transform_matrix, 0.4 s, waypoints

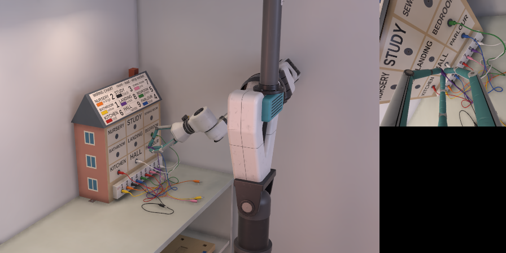R 581 -394 186, 83 -3 -56, -56 5 -83, 8, tips 0 -11 198, 9 5 199, -9 5 199. Base. Camera -472 1439 1011, 41 -85 -33, -90 -43 -1
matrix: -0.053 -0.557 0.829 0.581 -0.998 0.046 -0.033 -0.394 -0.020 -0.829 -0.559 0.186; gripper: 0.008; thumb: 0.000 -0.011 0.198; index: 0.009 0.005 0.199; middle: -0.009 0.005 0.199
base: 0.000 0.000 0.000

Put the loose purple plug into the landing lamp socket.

matrix: -0.035 -0.544 0.838 0.611 -0.999 0.017 -0.030 -0.397 0.002 -0.839 -0.544 0.186; gripper: 0.000; thumb: 0.000 -0.011 0.199; index: -0.004 0.001 0.194; middle: 0.002 0.003 0.195
